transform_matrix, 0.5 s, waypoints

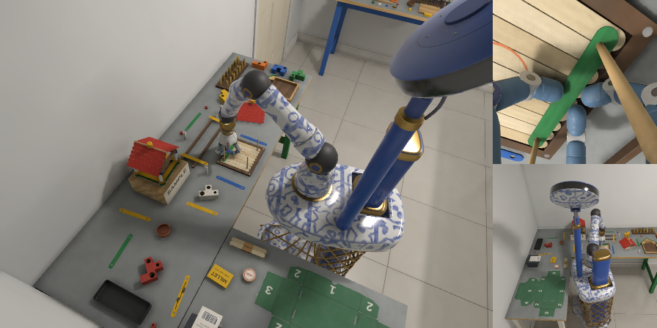R 451 -219 11, 1 1 -100, 97 -25 1, 16, tips 0 -20 133, 11 9 132, -12 9 132. Base. Camera 221 702 1183, 9 -59 -80, -98 -18 3
matrix: 0.246 0.969 0.011 0.451 0.969 -0.246 0.007 -0.219 0.009 0.009 -1.000 0.011; gripper: 0.016; thumb: 0.000 -0.020 0.133; index: 0.011 0.009 0.132; middle: -0.012 0.009 0.132
base: 0.000 0.000 0.000

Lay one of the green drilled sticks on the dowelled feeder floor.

matrix: 0.246 0.969 0.011 0.452 0.969 -0.246 0.007 -0.219 0.009 0.009 -1.000 0.034; gripper: 0.033; thumb: 0.000 -0.027 0.132; index: 0.021 0.013 0.132; middle: -0.021 0.013 0.132
